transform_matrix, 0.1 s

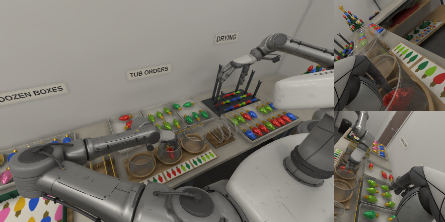R 518 -312 314, 7 16 -99, 38 91 17, 104, tips 9 -10 133, 25 112 135, 7 113 135, -11 113 131. L 456 78 38, -1 -9 -100, 11 99 -9, 23, tips 14 -23 134, 17 -76 135, 7 -49 67, -11 -46 60. Base. Camera 31 328 685, 69 -37 -62, -46 -89 2
right matrix: -0.924 0.377 0.067 0.518 0.383 0.911 0.156 -0.312 -0.002 0.170 -0.986 0.314; gripper: 0.104; thumb: 0.009 -0.010 0.133; index: 0.025 0.112 0.135; middle: 0.007 0.113 0.135; ring: -0.011 0.113 0.131
left matrix: -0.993 0.115 -0.011 0.456 0.115 0.989 -0.094 0.078 0.000 -0.095 -0.996 0.038; gripper: 0.023; thumb: 0.014 -0.023 0.134; index: 0.017 -0.076 0.135; middle: 0.007 -0.049 0.067; ring: -0.011 -0.046 0.060
base: 0.000 0.000 0.000

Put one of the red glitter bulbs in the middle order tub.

right matrix: -0.924 0.377 0.066 0.518 0.383 0.911 0.156 -0.312 -0.002 0.169 -0.986 0.315
left matrix: -0.993 0.115 -0.011 0.456 0.115 0.989 -0.094 0.078 0.000 -0.095 -0.996 0.039; middle: 0.007 -0.048 0.068
